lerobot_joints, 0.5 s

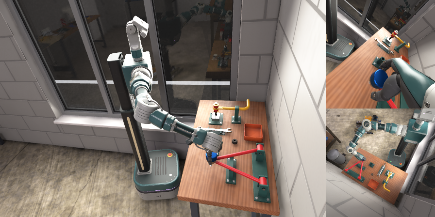R joints -45 100 19 65 145 -79 -109, 402 -536 111, -2 -2 -100, 24 97 -2, 71, tips 15 4 125, 24 90 126, 6 90 126, -9 40 65, -21 39 59. Torso joints 680. Base. Camera 288 -1335 1010, -8 81 -58, 99 0 -14
{"j1.pos": -45.0, "j2.pos": 100.5, "j3.pos": 19.1, "j4.pos": 64.8, "j5.pos": 144.7, "j6.pos": -79.3, "j7.pos": -108.5, "grip.pos": 74, "thumb_x.pos": 15.0, "thumb_y.pos": 3.5, "thumb_z.pos": 124.7, "index_x.pos": 24.0, "index_y.pos": 89.8, "index_z.pos": 125.6, "middle_x.pos": 6.1, "middle_y.pos": 90.0, "middle_z.pos": 125.5, "ring_x.pos": -9.5, "ring_y.pos": 40.0, "ring_z.pos": 65.5, "little_x.pos": -21.3, "little_y.pos": 39.2, "little_z.pos": 59.3, "t1.pos": 679.8, "forward.pos": 0.0, "left.pos": 0.0, "turn_left.pos": 0.0}

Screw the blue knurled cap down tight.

{"j1.pos": -65.4, "j2.pos": 118.5, "j3.pos": 23.8, "j4.pos": 53.0, "j5.pos": 143.0, "j6.pos": -99.0, "j7.pos": -158.2, "grip.pos": 67, "thumb_x.pos": 15.0, "thumb_y.pos": 4.2, "thumb_z.pos": 124.7, "index_x.pos": 24.0, "index_y.pos": 89.9, "index_z.pos": 125.6, "middle_x.pos": 6.0, "middle_y.pos": 86.9, "middle_z.pos": 125.5, "ring_x.pos": -9.5, "ring_y.pos": 39.9, "ring_z.pos": 66.1, "little_x.pos": -21.3, "little_y.pos": 39.3, "little_z.pos": 60.3, "t1.pos": 680.3, "forward.pos": 0.0, "left.pos": 0.1, "turn_left.pos": 0.0}
